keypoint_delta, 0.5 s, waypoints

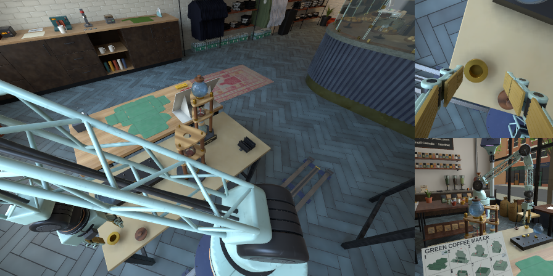R -459 836 145, 1 100 2, 67 -2 74, 80. Base. Camera 1661, 0 75 66, 100 0 0

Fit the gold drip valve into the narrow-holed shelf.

R495519487496499496495503497 B500500500
